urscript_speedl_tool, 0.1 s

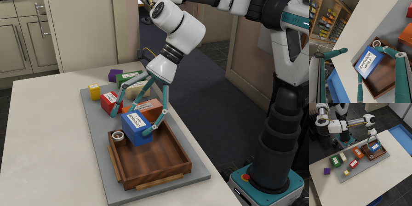R -78 487 651, -56 77 -30, 69 63 36, 103, tips 0 -54 200, 52 28 199, -52 28 199. Base. Camera 645, -1 55 83, 100 1 0

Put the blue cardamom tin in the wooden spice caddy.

speedl(in_tool([-0.132, -0.023, 0.075, 0.00, 0.21, 0.28]), a=5)
rq_move(127)
set_thumb([0.000, 0.000, 0.000])
set_index([0.000, 0.000, 0.000])
set_middle([0.011, -0.010, -0.010])
set_base([0.000, 0.000, 0.00])
